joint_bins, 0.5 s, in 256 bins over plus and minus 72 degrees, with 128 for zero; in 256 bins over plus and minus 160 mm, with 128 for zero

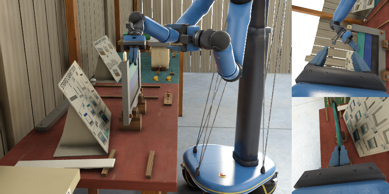R joints -37 50 65 23 -82 146, 599 289 261, 17 62 -77, 96 -27 0, 7. L joints 56 19 111 101 -103 41, 456 393 379, 64 -77 0, 0 0 -100, 76. Torso joints 594. Base. Camera 789 1729 555, -16 -94 -30, -99 17 -1

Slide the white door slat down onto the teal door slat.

128 128 128 128 128 128 92 128 128 128 128 128 128 207 128 128 128 128
